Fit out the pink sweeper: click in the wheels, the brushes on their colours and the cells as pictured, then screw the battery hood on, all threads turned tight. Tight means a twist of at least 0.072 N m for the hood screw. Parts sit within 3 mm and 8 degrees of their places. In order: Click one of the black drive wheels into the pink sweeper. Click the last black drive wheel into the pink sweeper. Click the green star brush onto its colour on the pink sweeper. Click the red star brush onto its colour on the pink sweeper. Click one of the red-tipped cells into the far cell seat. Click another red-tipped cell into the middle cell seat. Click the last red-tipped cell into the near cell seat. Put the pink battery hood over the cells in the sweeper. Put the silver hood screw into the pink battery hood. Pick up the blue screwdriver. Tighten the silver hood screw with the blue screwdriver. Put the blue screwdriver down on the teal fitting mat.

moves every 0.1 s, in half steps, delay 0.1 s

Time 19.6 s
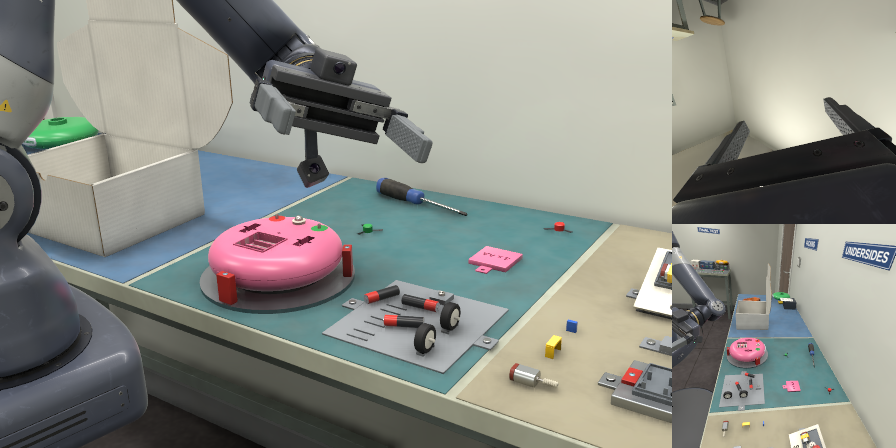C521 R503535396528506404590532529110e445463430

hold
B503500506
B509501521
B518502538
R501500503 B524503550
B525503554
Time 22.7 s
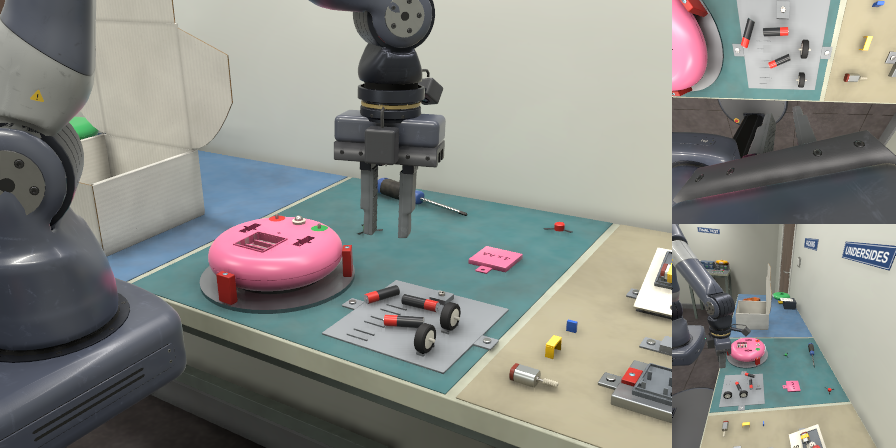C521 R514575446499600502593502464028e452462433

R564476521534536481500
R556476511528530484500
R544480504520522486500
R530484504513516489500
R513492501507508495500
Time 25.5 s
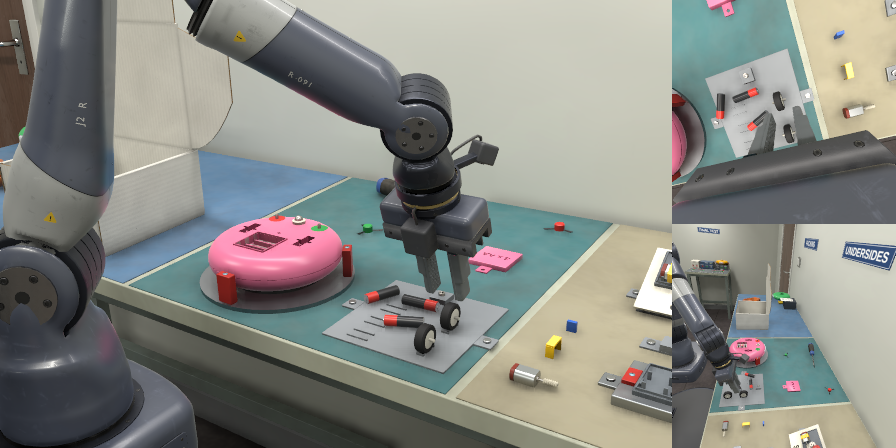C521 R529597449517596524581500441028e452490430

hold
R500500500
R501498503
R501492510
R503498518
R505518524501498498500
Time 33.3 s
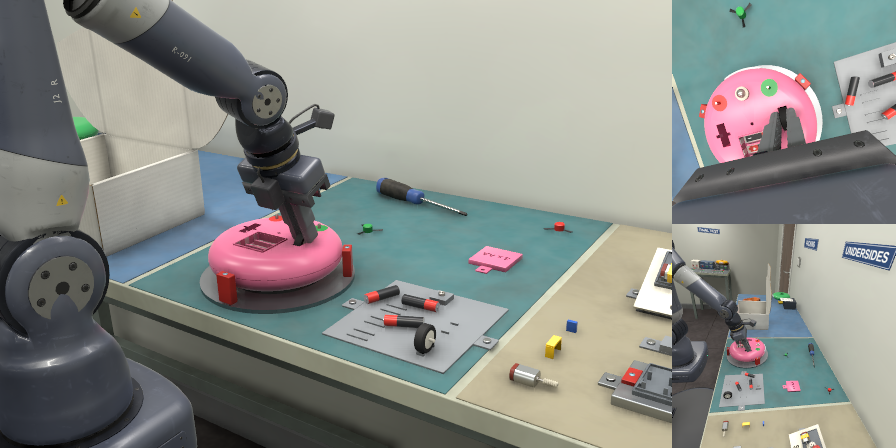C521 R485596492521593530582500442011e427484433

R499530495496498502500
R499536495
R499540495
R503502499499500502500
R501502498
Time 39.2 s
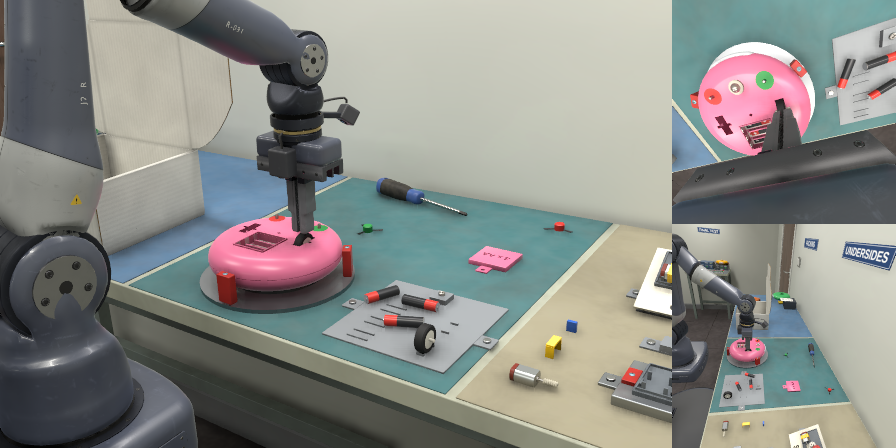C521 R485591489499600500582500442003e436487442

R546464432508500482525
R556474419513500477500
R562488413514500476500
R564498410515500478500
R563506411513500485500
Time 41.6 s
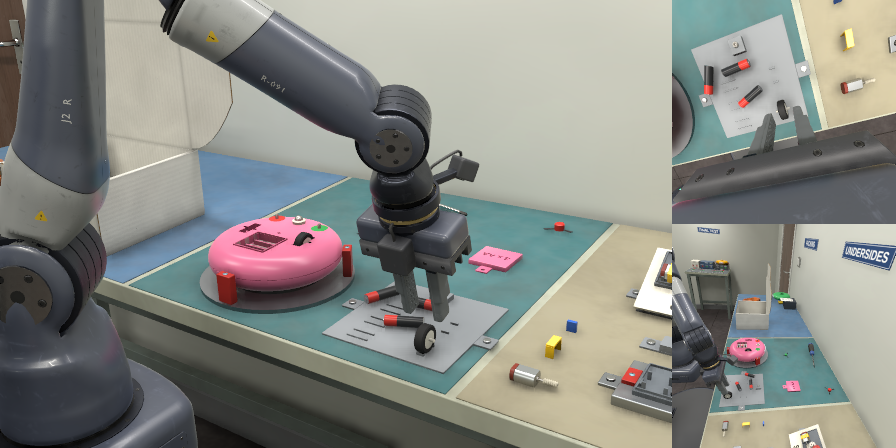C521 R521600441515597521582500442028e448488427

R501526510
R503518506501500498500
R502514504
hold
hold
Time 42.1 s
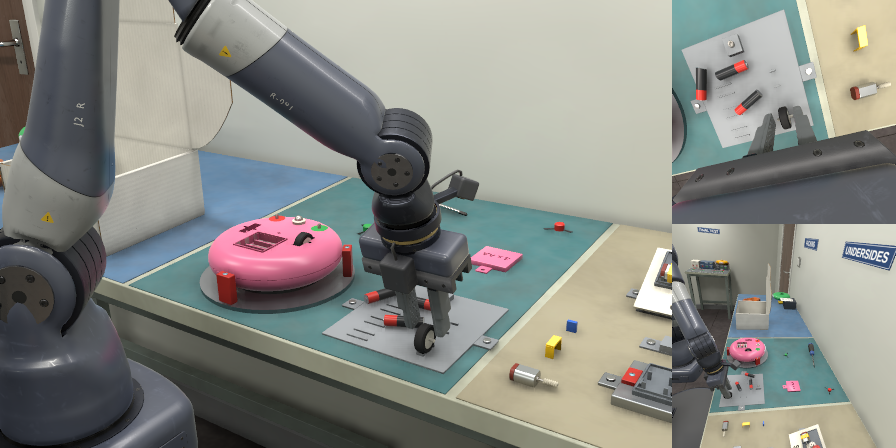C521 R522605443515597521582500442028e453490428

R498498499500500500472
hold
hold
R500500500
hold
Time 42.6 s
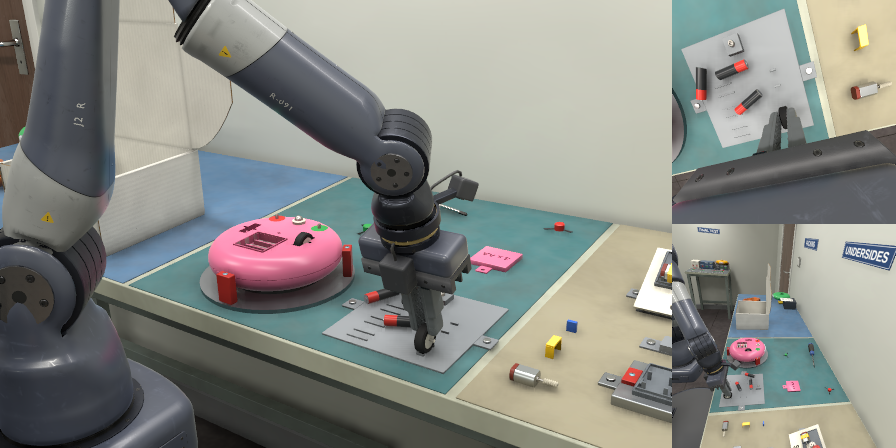C521 R522605443515597521582500442011e453490428

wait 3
R497478505
R490456513
R472440528500502496500
R457436547500502493500
R443440562499500490500
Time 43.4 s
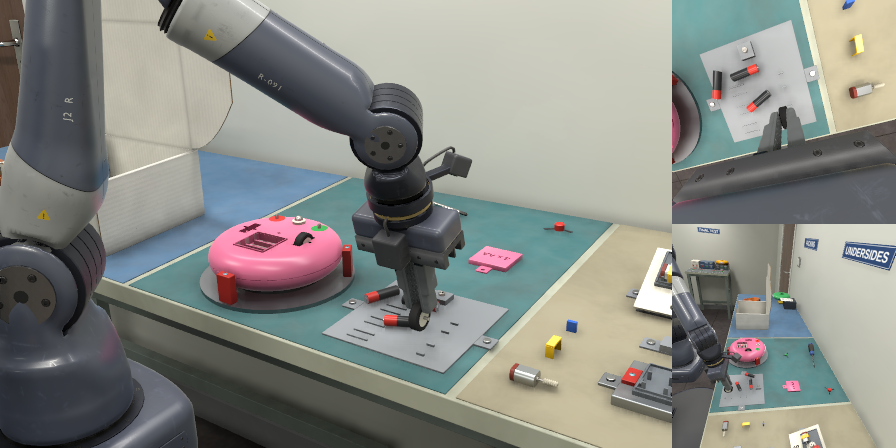C521 R519597446517596521581499442011e445487429

R437452570499500490500
R429462575501500491500
R428470576502500492500
R427476578503500495500
R426480580504500498500
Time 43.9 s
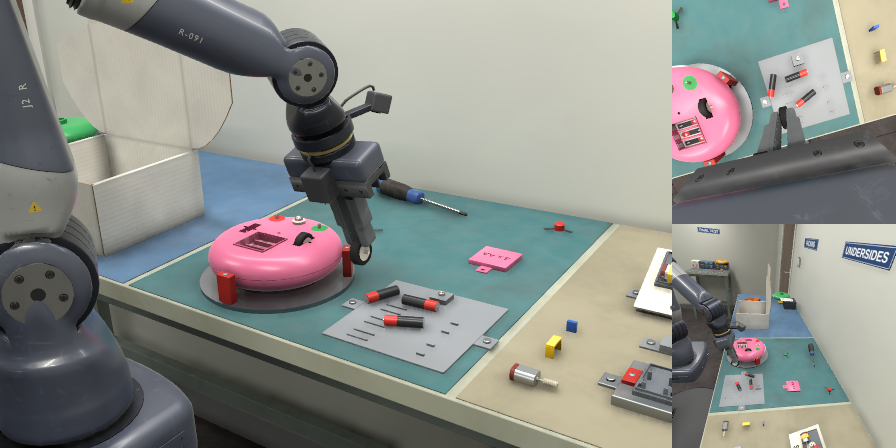C521 R500585466527594520580490441011e419484426

R426486580504500500500
R428490581506498501500
R426494584507498504500
R424500583508498507500
R427506578508498509500
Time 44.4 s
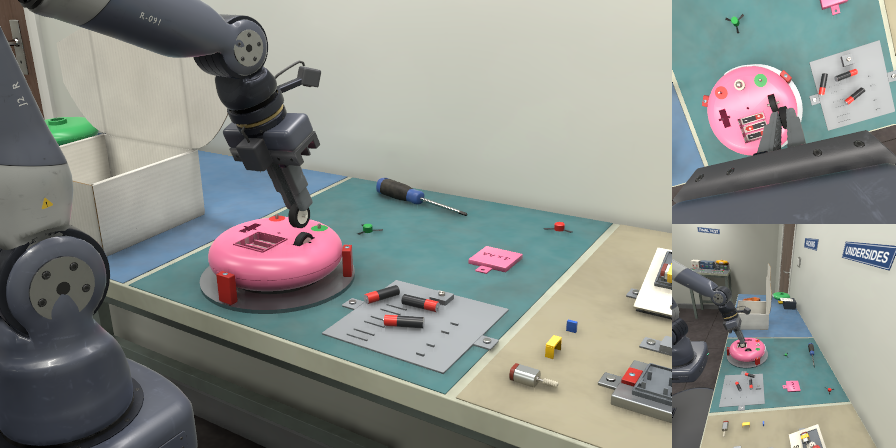C521 R483581486527593523580491441011e415484421

R433510572508498509500
R444516560507498508500
R458522549
R476522530
R486520517
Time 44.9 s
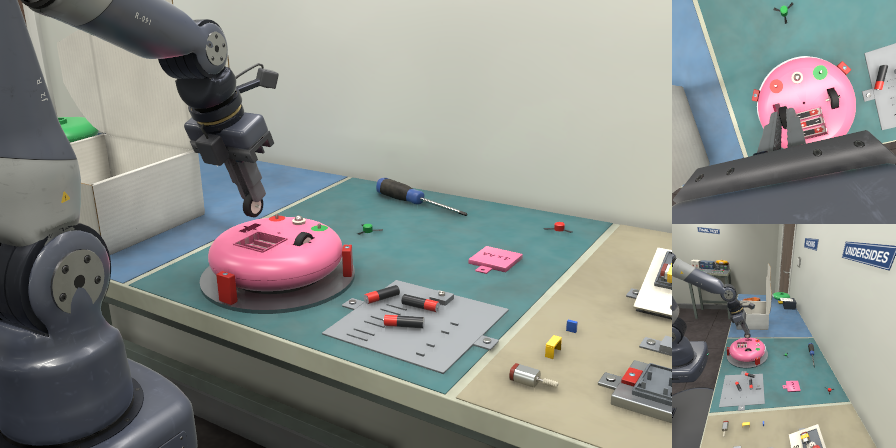C521 R467585504522593529581499442011e420484425

R495512504502500501500
hold
R501500498
hold
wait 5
R503500499500498500500
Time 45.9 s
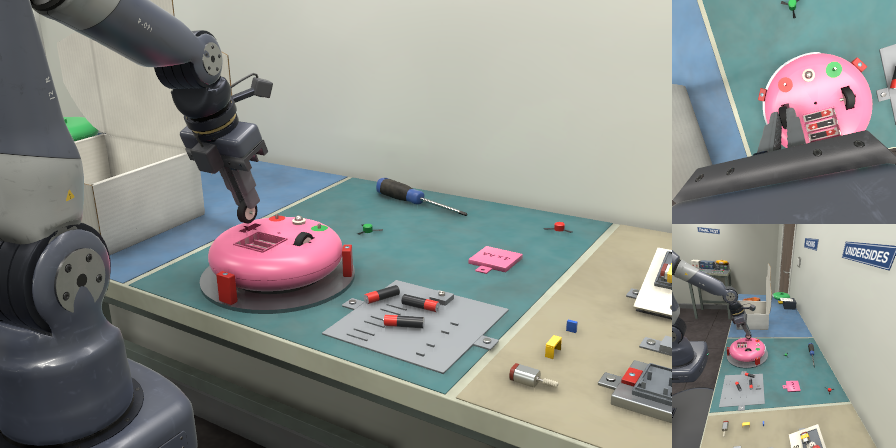C521 R465587506521593529581500442011e421484428

R503504499
R503508499
R503512499
R503512499
R501512498
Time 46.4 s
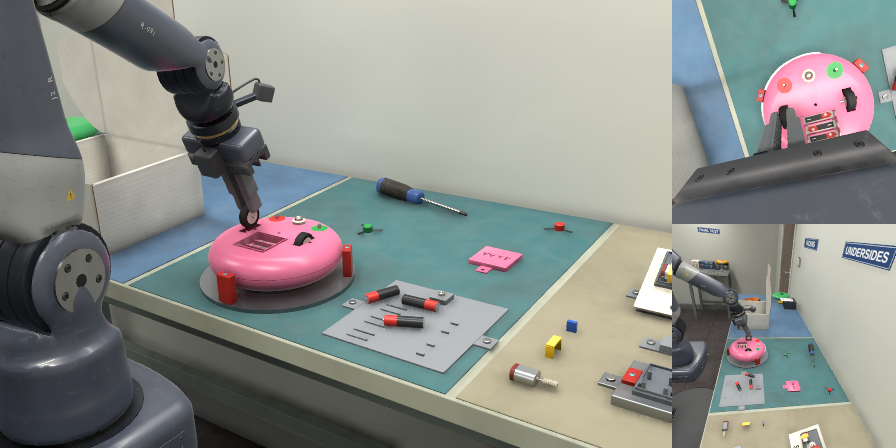C521 R465590506521593530582500442011e422484430

R499510497
R501510498
R500510500
R500512500
R501512498
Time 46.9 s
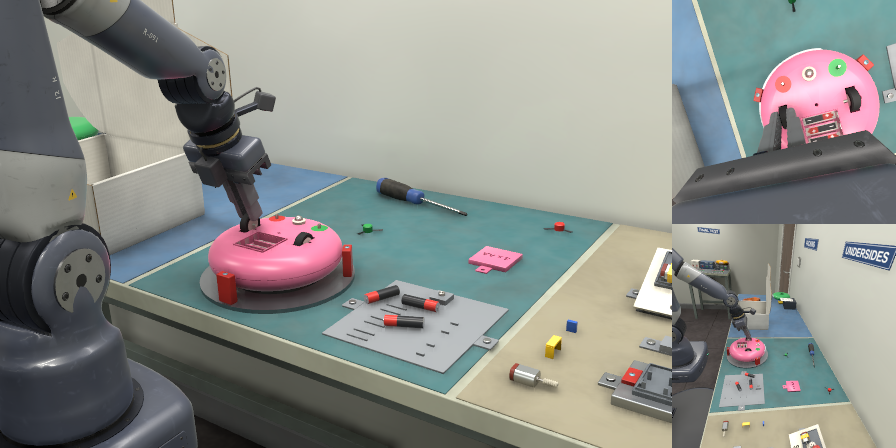C521 R465593506521593530582500442011e423484431

R501510498
R501510498
R501512498
R501512498
R501514498
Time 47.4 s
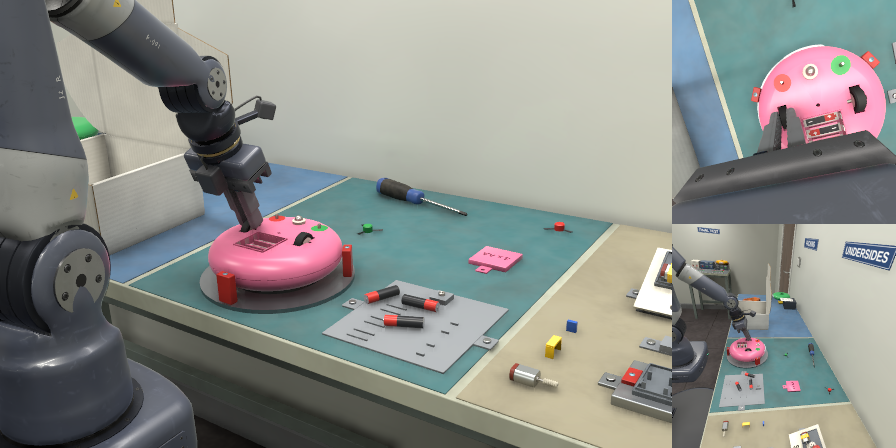C521 R465595506521593530582500442011e424484433

R501518498
R501522498
R501528498
R501532498
R502500501
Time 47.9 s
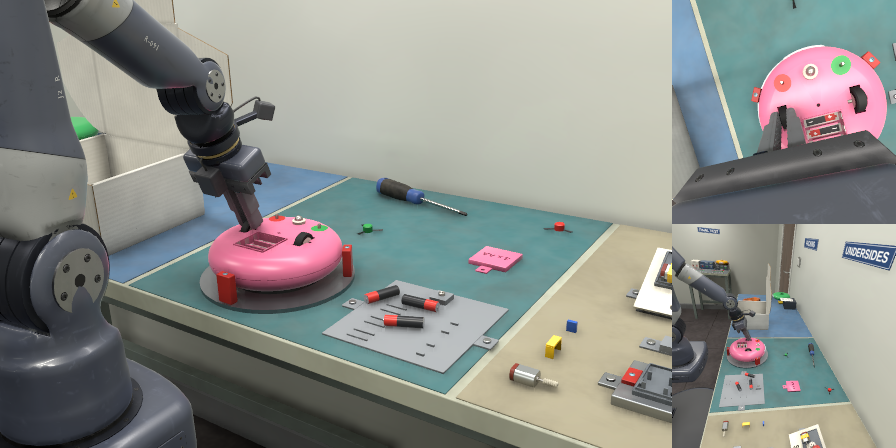C521 R465595506522592531582500443011e424484434

hold
hold
R503498499
R503498499500500500500
hold
R501500498
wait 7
R501500498500500500510
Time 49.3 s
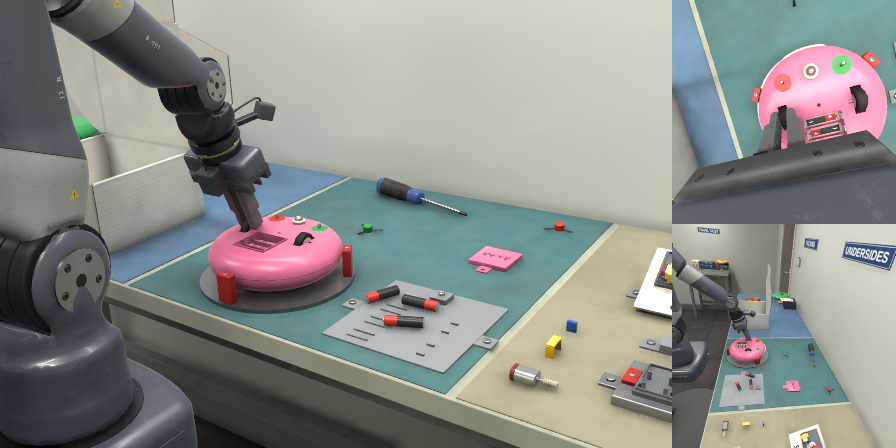C521 R465595506521593530582500442011e424484433

hold
hold
hold
R502494501
R509476505499500502500
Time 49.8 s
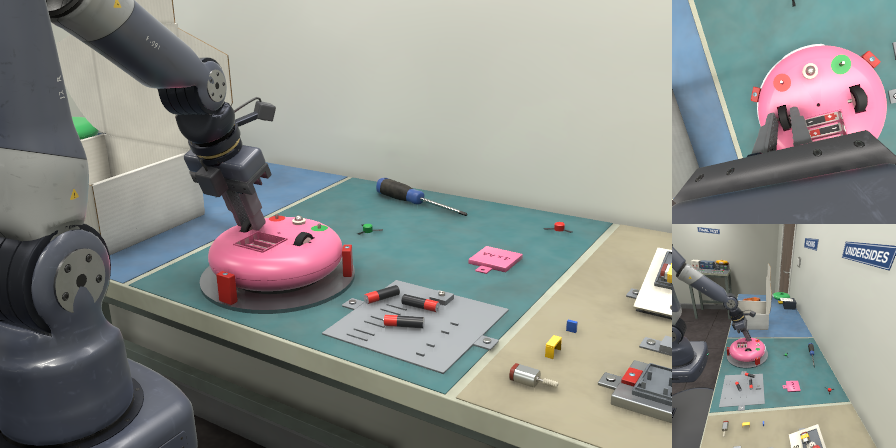C521 R465595506521593530582500442021e424484433

R521460512
R548460532
R572474551500502500510
R583494560497504501500
R586508563496504502500
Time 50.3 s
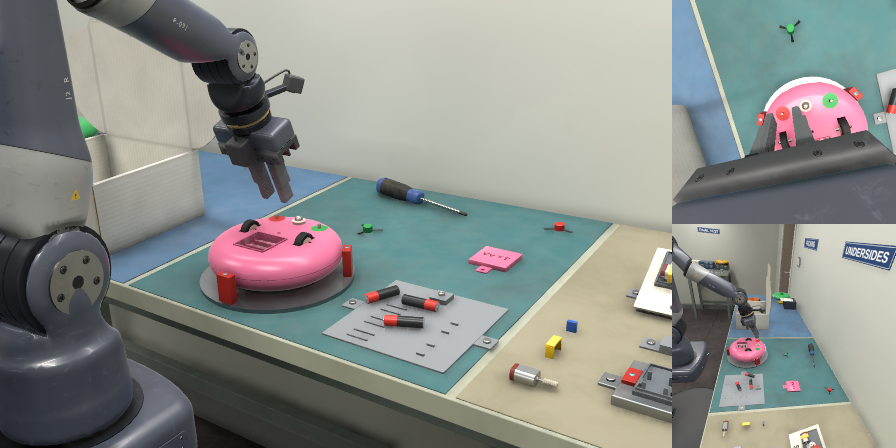C521 R477588514520593529581501442030e427485437

R588522564496504502500
R583532560495504504500
R578538557493504505500
R571542553493502505500
R556544544494502503500
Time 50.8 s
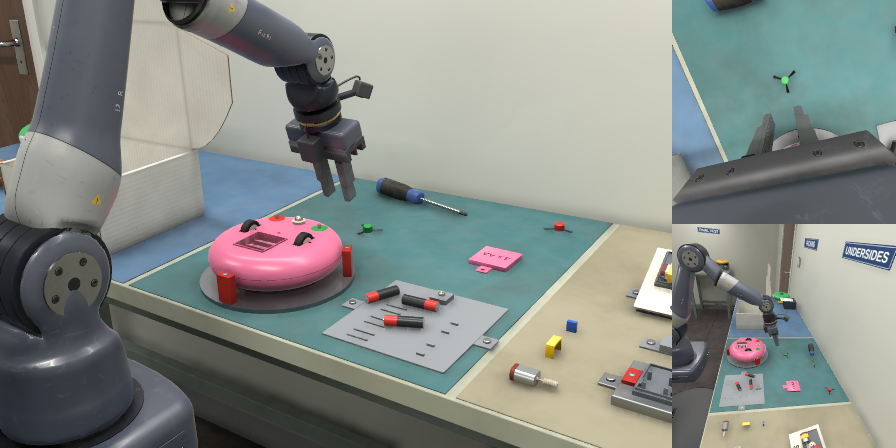C521 R501596532516596522579501439031e448496463

R540542530496502502500
R522532517
R511522509
R503510502
hold
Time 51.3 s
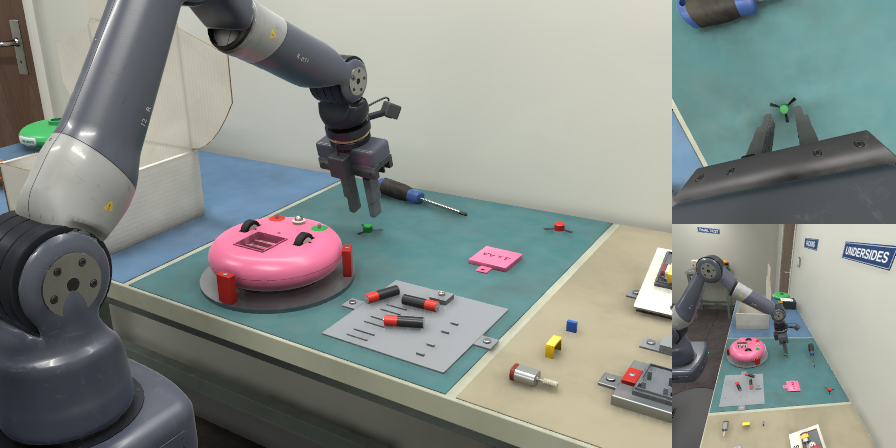C521 R508604537515597520579500438031e455502470

hold
hold
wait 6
R499496497
hold
hold
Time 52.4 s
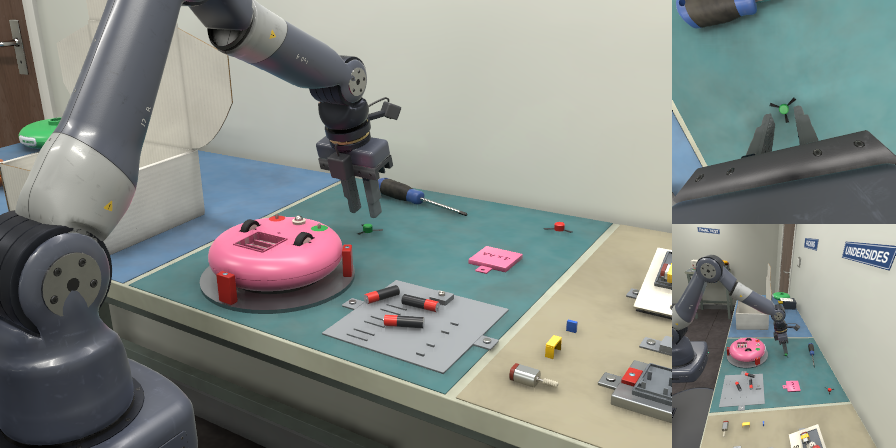C521 R508604537515597520579500438031e455502470

R500502500
R501512503
R504522505
R506528506499500497500
R504526505
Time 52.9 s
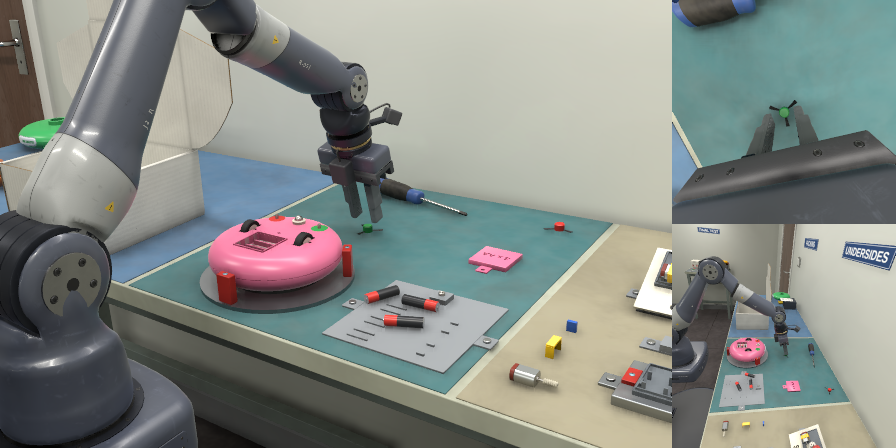C521 R508607538516597520579500438031e456503471

R502520504
R502512501
R500506500
hold
hold
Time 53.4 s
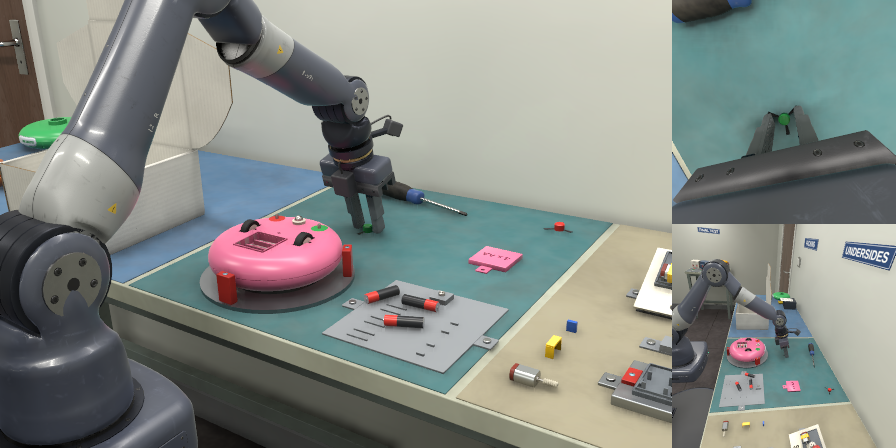C521 R509612539516597520579499438031e457506474

R499498497500500500469
hold
hold
hold
R500498500
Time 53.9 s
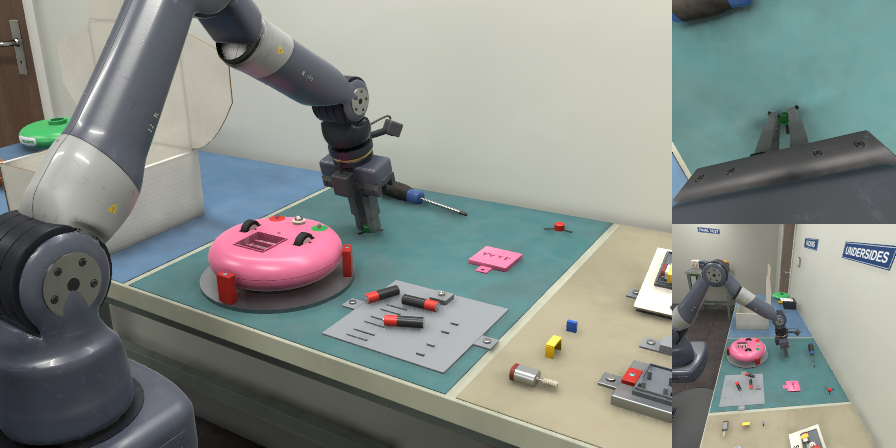C521 R509612539516597520579499438015e457506474

hold
hold
hold
R499478495
R496456491
R490434478503502499500
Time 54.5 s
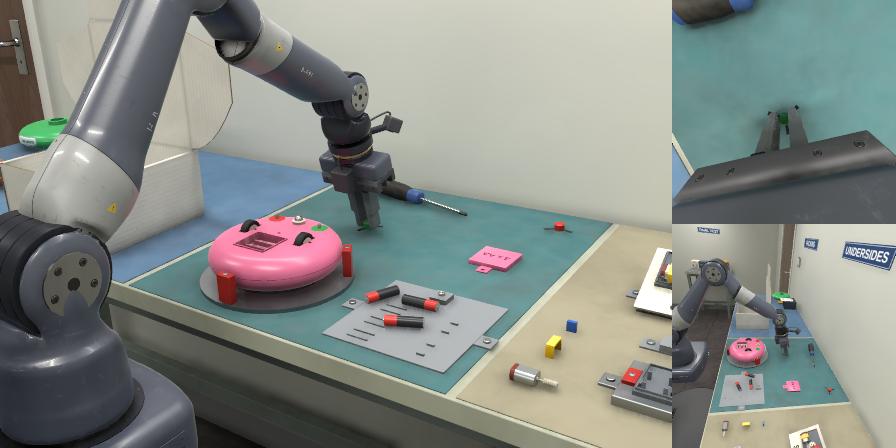C521 R509607538517597520579499438015e456504472

R483424465505504499500
R474426446506504497500
R468434431504504498500
R463446421501506498500
R459462414499506502500
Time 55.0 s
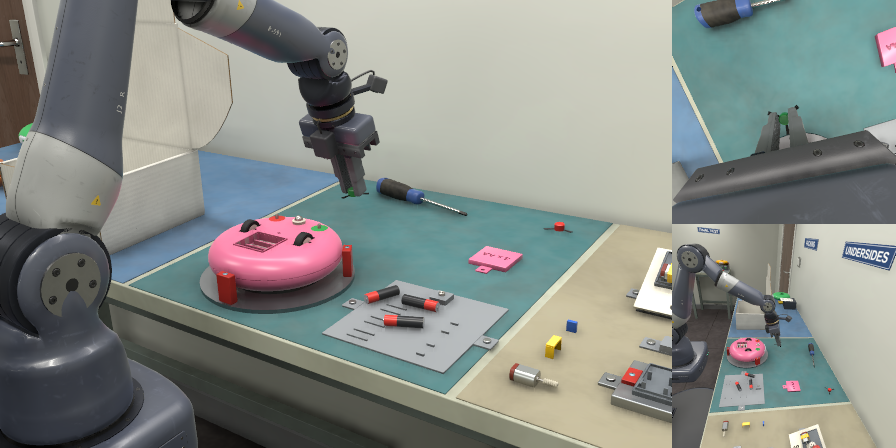C521 R501589523520595523576500435015e443491454

R461480415498506503500
R463494421495504504500
R467508433495504504500
R476520449495502504500
R486524471
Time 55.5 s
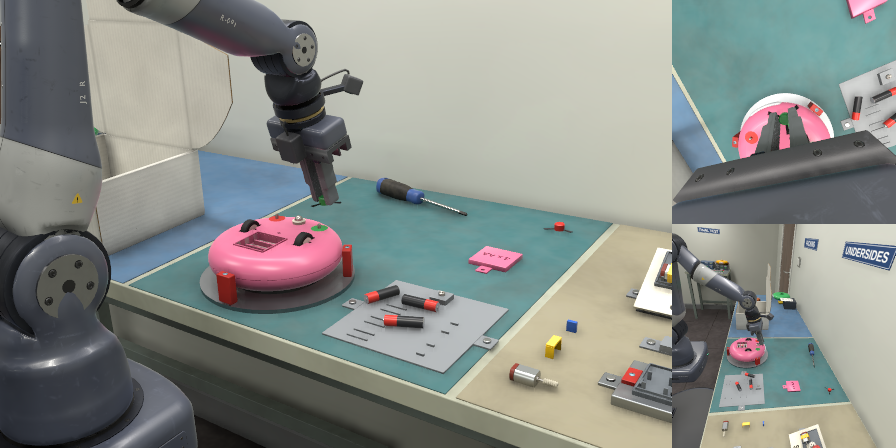C521 R492589504517596520573501432015e434486441

R495520485
R500512496
hold
hold
R498498499
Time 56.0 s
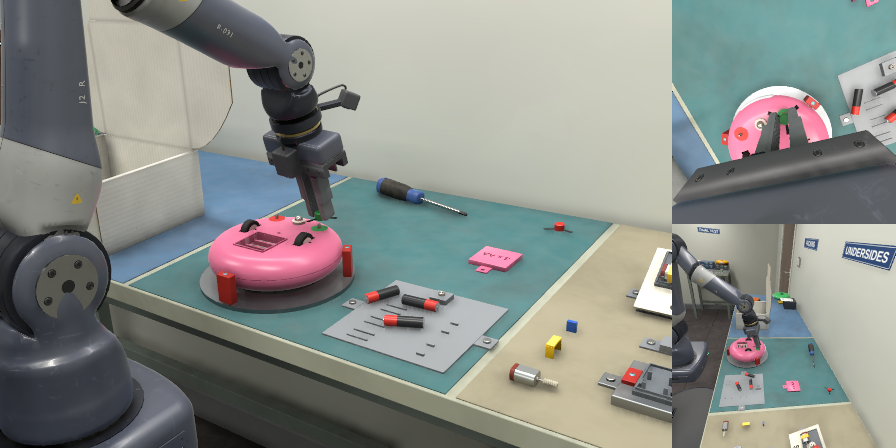C521 R491592503517597519573500432015e434486442

hold
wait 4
R500502500
R498506499
R498508499
R498510499
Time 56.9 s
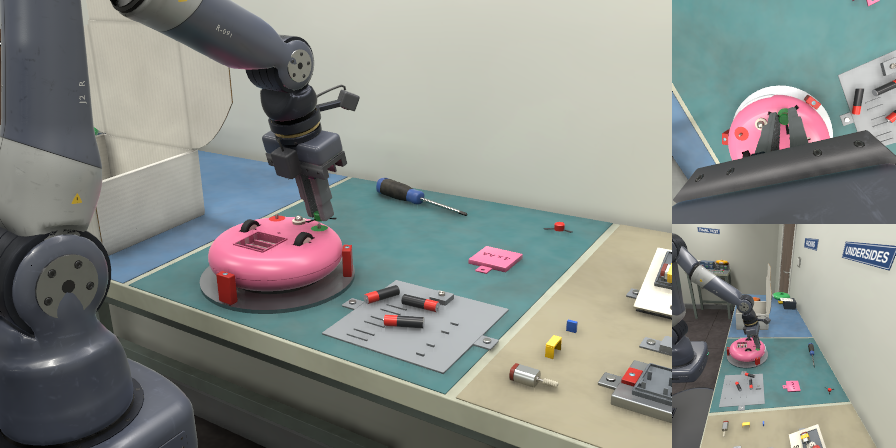C521 R491593503517597519573500432015e435486442

R501510498
R501510498
R501510498
R501512498
R501512498
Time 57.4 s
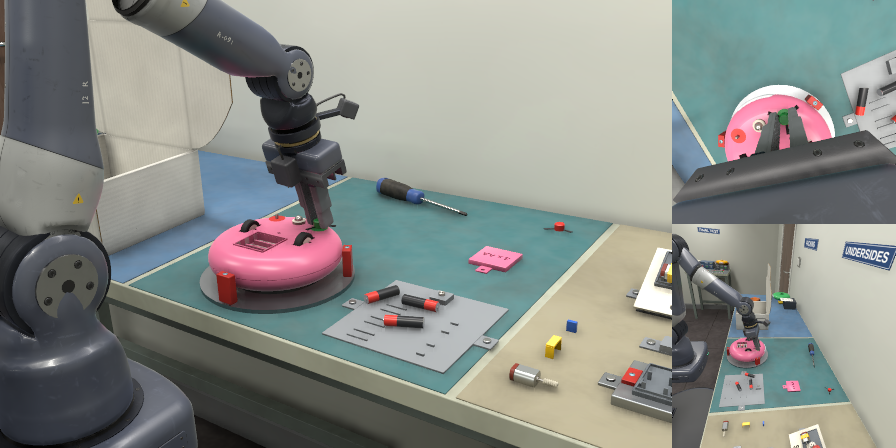C521 R490595503517597519574501432015e436487443

R501516498
R501522498
R501526498
R501530498
R502500501500500500500
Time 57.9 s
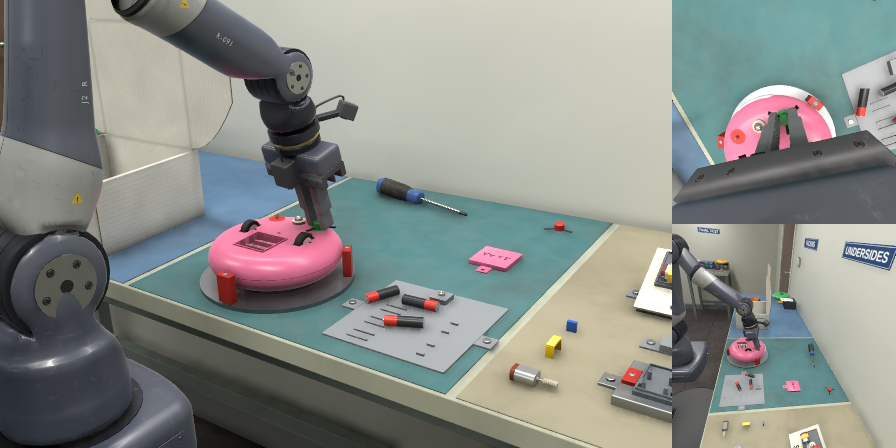C521 R490595503518596520574501432015e436487443

R501500498
hold
hold
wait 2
R501500498497502501510
hold
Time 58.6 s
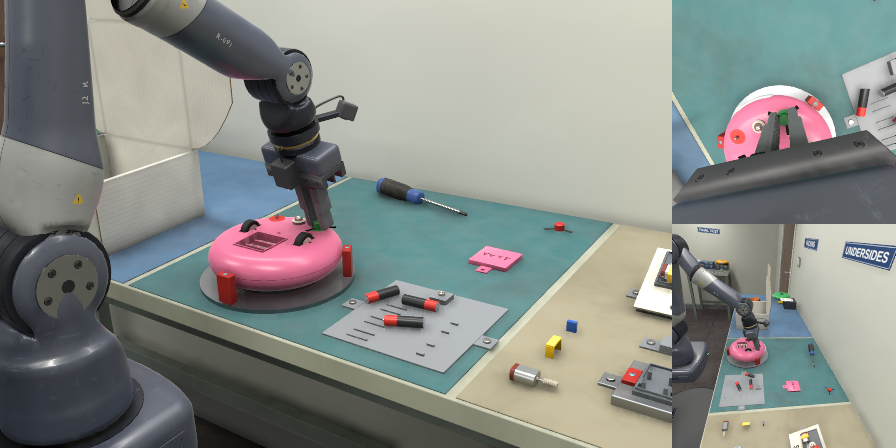C521 R490595503518596520574500432015e436487443

hold
hold
hold
R508488502
R520470505
R546462513501502498500
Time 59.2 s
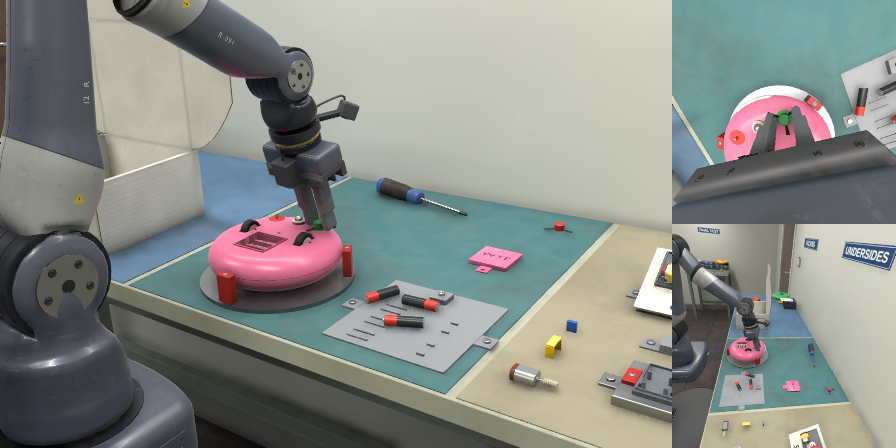C521 R491595503518597519573500432025e436487443

R578468522503504495505
R600480527507506492500
R609490531508508491500
R608500530509510489500
R609504531507510488500
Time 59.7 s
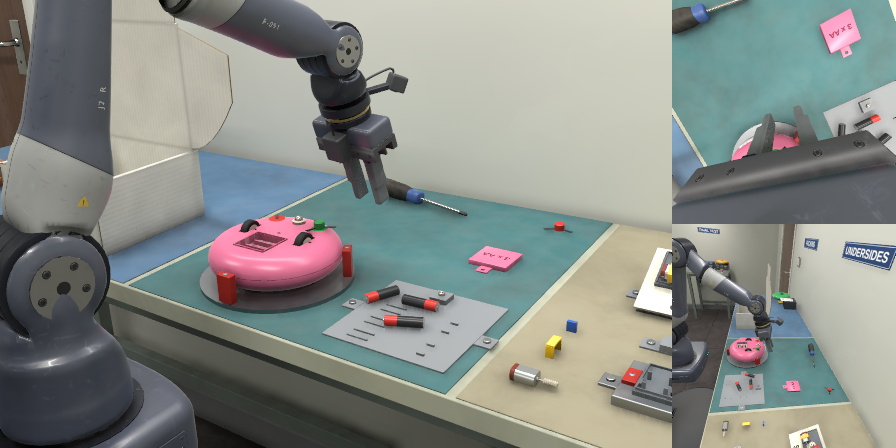C521 R512588509523595521570499429030e445490448

R611508532507510488500
R610512533508512491500
R608516532507512492500
R607518531507510492500
R604520532506510494500
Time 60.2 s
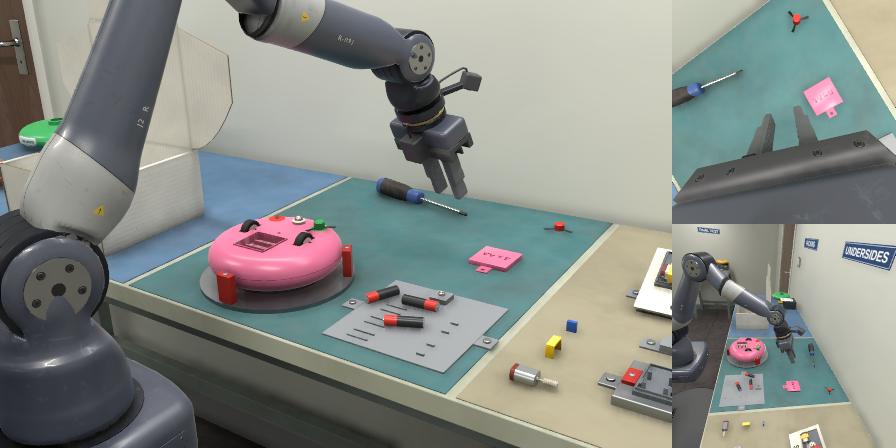C521 R545591518534591524562498421030e466503460

R607524531505510496500
R602528531504510498500
R599530532504508498500
R587532529504506498500
R569532524
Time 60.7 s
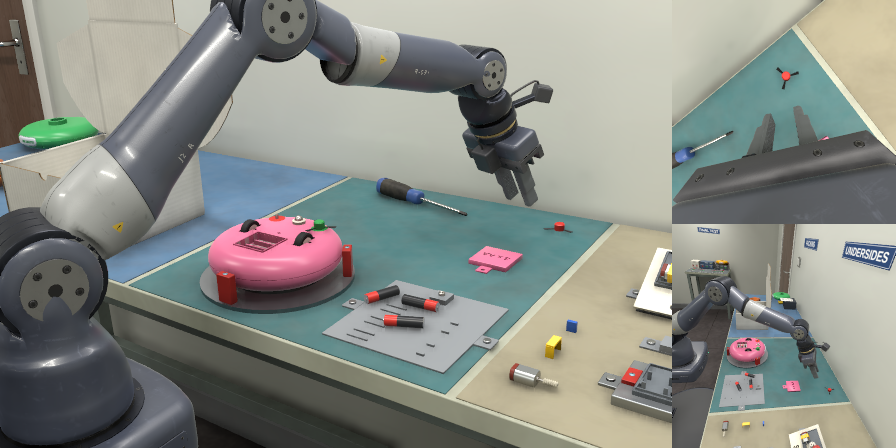C521 R573598527538589524555499416030e485525469

R546526517501502498500
R526520511
R513512505
R505506503
R500500500
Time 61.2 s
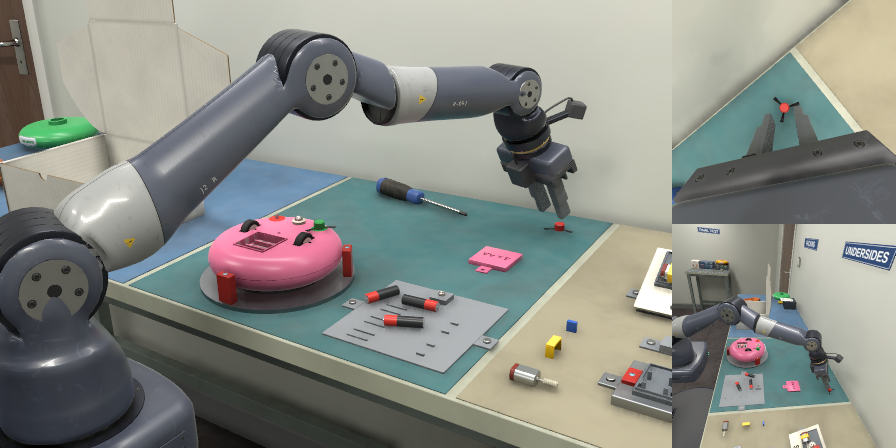C521 R583604530539589524554500416030e490536472

hold
hold
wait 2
R505508503
R512518507503500499500
R514524508
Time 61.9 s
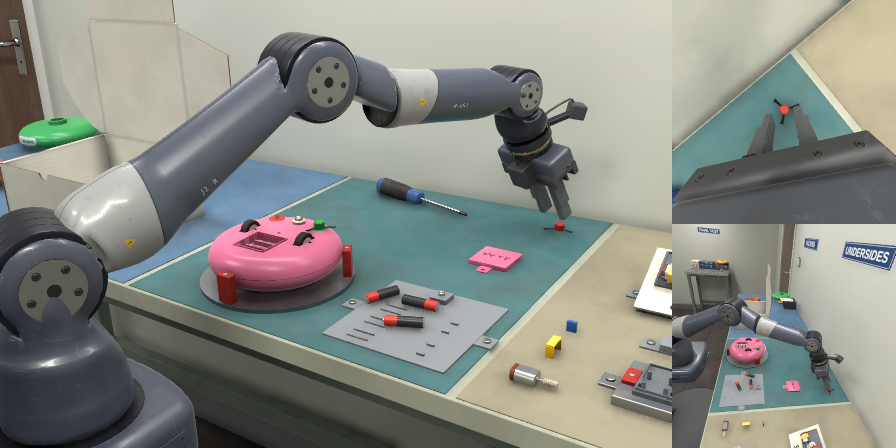C521 R584606531539589524554500416030e491539472

R511520504
R507516504
R505510503
hold
hold
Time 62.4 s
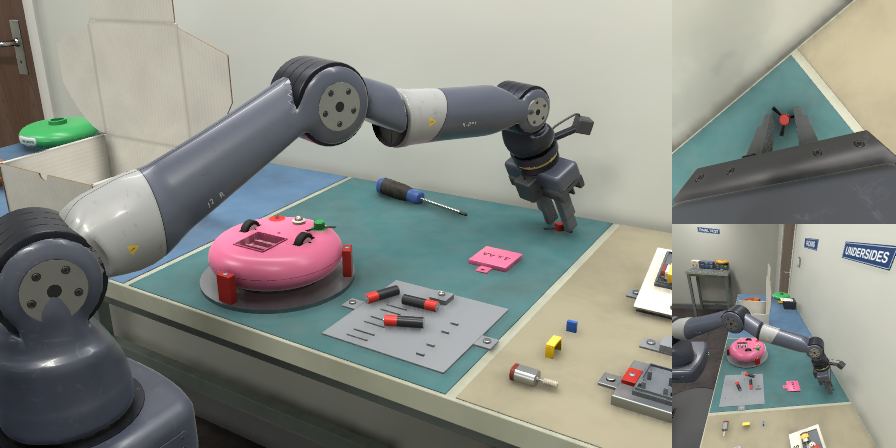C521 R587611532539588525554500416030e493544473

hold
R498498499500500500470
hold
hold
hold
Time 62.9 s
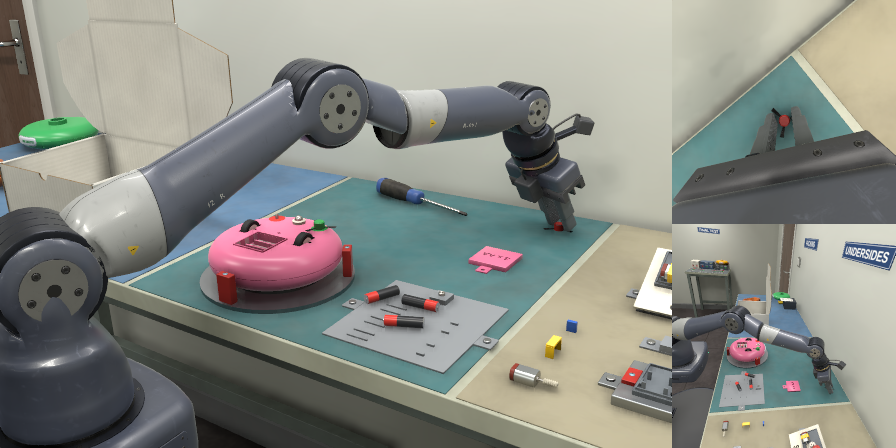C521 R587611532539589525554500416019e493544473

hold
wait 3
R492478498
R480456495
R454438492498498499500
R429438487498494499500
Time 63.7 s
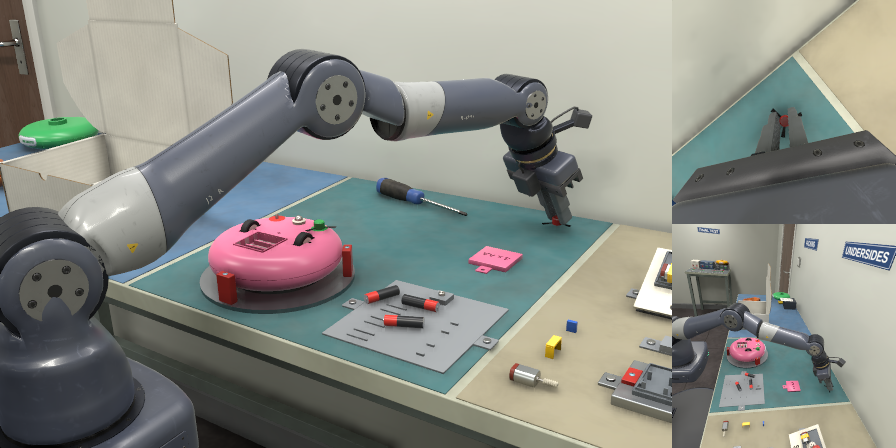C521 R585606532539588525554500416014e492540473

R408442484497490501500
R400454481496490502500
R394462483496488502500
R395468481497488501500
R391474481497486501500
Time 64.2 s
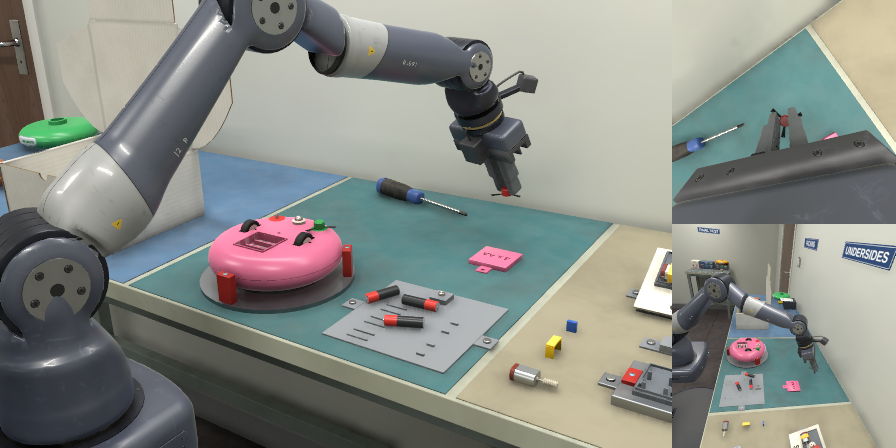C521 R558592528537589527561498421014e471509465

R391478481496486502500
R393482482499484502500
R393484482499484502500
R389486480499484502500
R391488481499484502500
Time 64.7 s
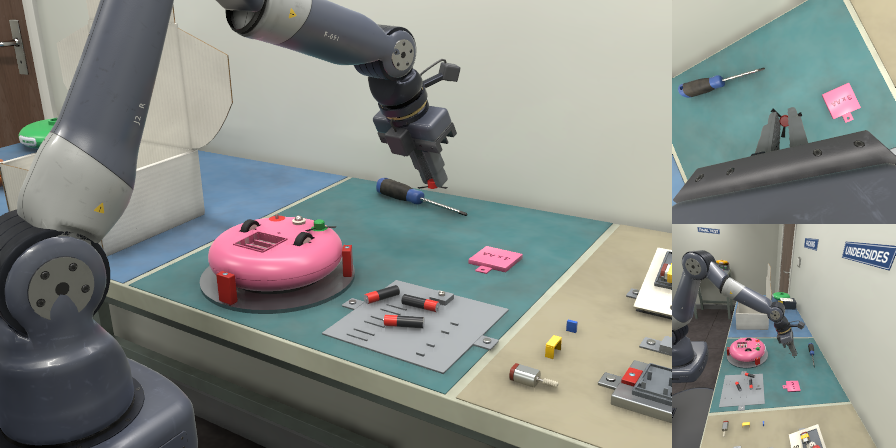C521 R528587523533590530572497431014e452494455

R392490479502484501500
R391492481503486502500
R389496480502486501500
R391500481502486501500
R394504483503488502500
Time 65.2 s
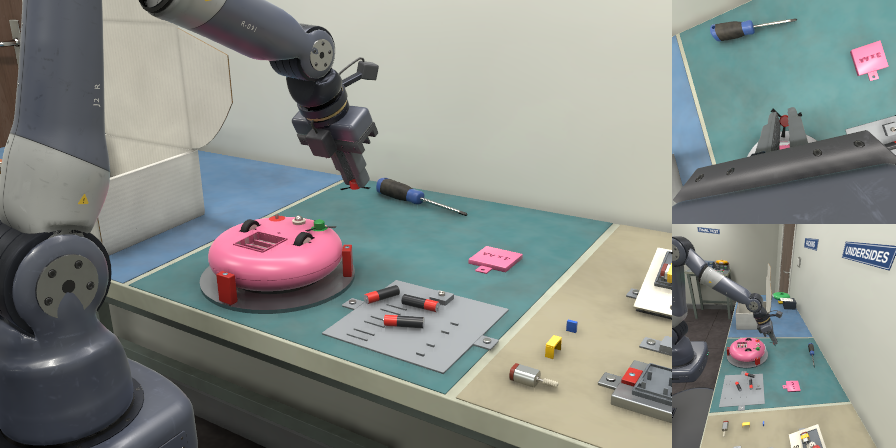C521 R498585518528589536581498441014e434487443

R402506482503490502500
R417512484502492501500
R433516489502494501500
R457518494
R479518497
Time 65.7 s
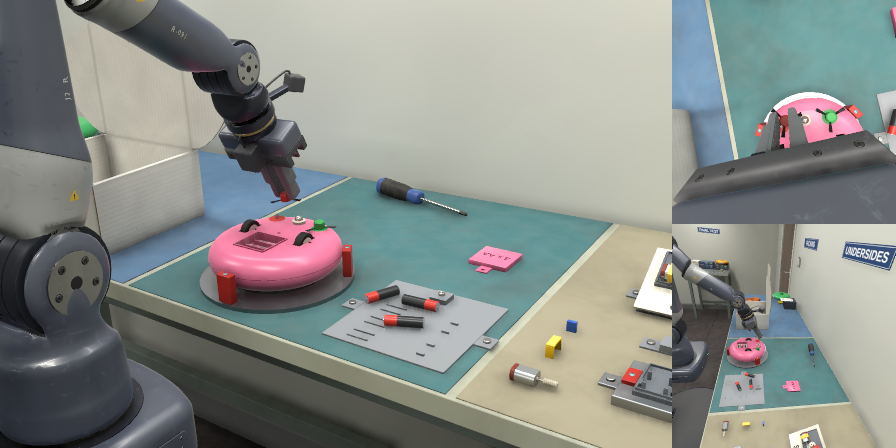C521 R476589515525588540585500448014e426485436

R492512498
hold
hold
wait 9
R503500499
hold
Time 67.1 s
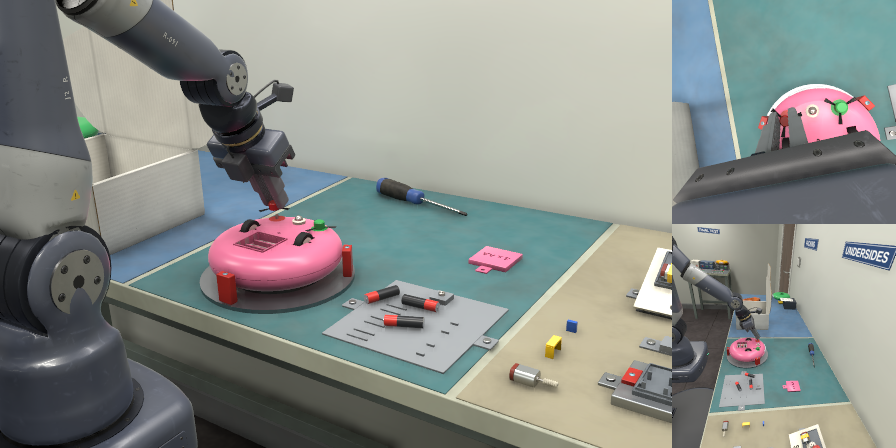C521 R474591515524588540585500448014e427485436

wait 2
R500502500
R503506499498498499500
R503510499
R503510499
R501510498
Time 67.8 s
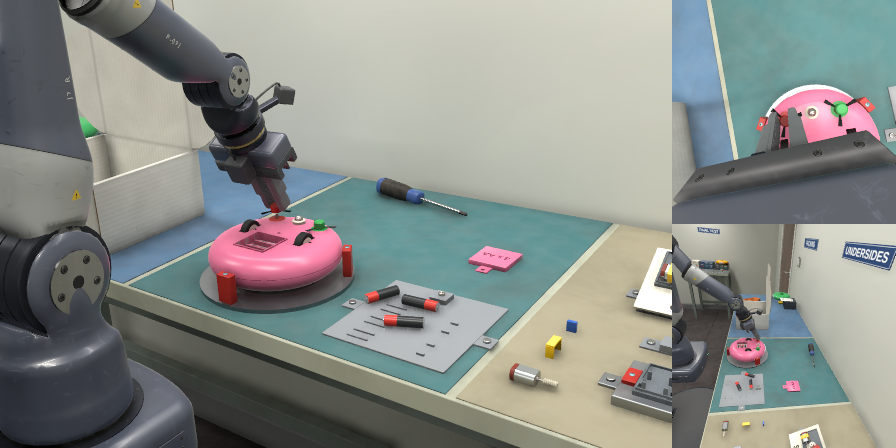C521 R475592515524589539586499448014e428485438

R501510498
R500510500
R501512498
R501514498
R500516496
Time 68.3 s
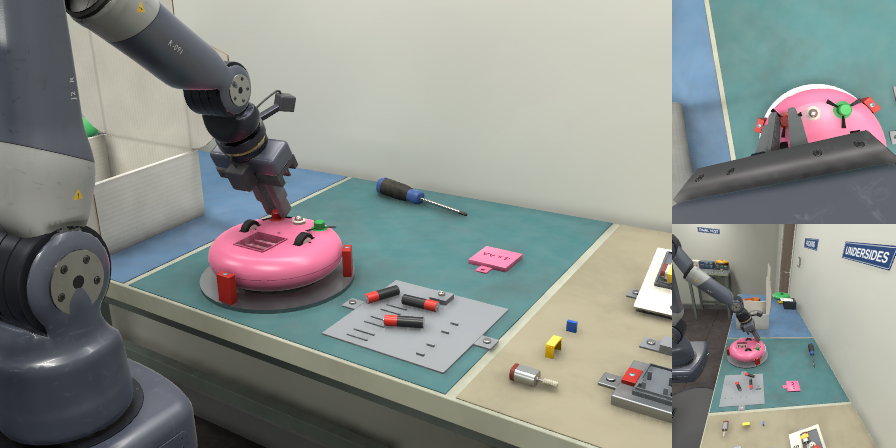C521 R475595515525588540586499448015e429485440

R500518496
R500522496
R500528496
R500532496
R503500499499500502500
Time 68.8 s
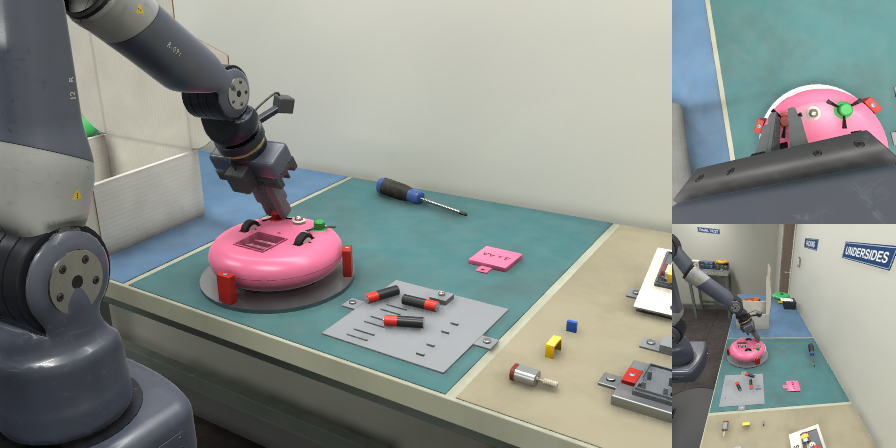C521 R475595515526587541586499448014e429485440

R501500498496500502500
hold
hold
hold
hold
R502500497499500502510
